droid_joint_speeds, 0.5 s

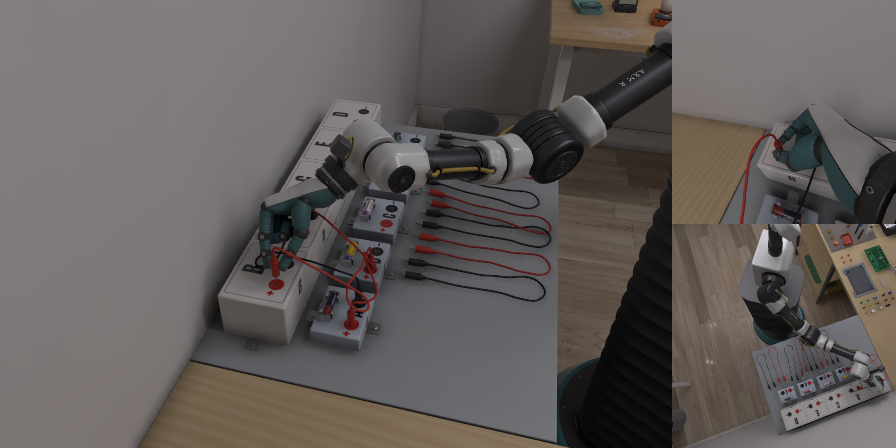R joints 53 20 54 13 -49 59, 744 -436 950, 59 39 -71, 56 -83 1, 1, tips 15 35 125, 16 58 126, 6 45 63, -10 43 56, -22 42 51. Torso joints 314. Base. Camera 1112 161 1576, -49 -60 -63, -77 64 -2

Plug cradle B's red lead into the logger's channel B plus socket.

[-0.03, -0.01, -0.02, -0.01, 0.07, 0.00, 1.00, 0.000, 0.000, 0.000, 0.000, 0.000, 0.000, 0.000, 0.000, 0.000, 0.000, 0.000, 0.000, 0.000, 0.000, 0.000, 0.000, 0.000, 0.000, 0.000]
